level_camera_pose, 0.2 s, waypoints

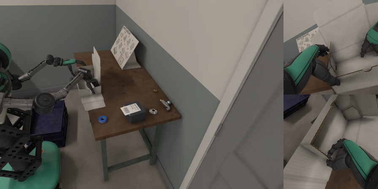R -289 864 1065, 35 92 -19, -20 27 94, 40, tips 16 39 123, 23 50 119, 3 138 115, -14 120 116, -27 106 101. L -434 793 1235, 54 84 4, -73 50 -47, 96, tips 13 8 124, 20 -110 121, 4 -105 124, -12 -105 122, -28 -103 103. Base. Camera 1771, 5 63 78, 100 -8 0
R428716516535592481480527594040t500500500i500500500m500500500r500500500l500500500 L392698559554584504427550453096t500500500i500500500m500500500r500500500l500500500 B500500500

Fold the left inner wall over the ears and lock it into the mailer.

R428718516535590475480533592026t502515494i497491495m506490506r500499501l499500501 L394704557540591510412542476096t502497501i501502501m500503501
